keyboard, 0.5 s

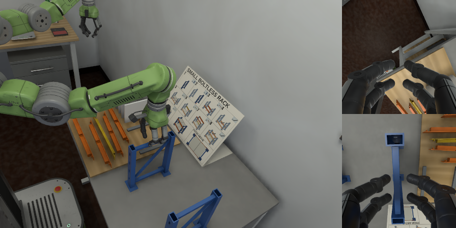R 17 626 580, 0 100 1, -52 -1 85, 25, tips 18 -21 146, 18 20 146, -18 21 146, -18 -21 146. L -357 572 1247, 0 100 0, 100 0 -3, 14, tips 18 15 147, 18 -15 147, -18 -14 147, -18 15 146. Base. Camera 872, 9 65 75, 99 -13 0

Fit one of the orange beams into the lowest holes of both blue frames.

R> a48 r28 w46 L> a1
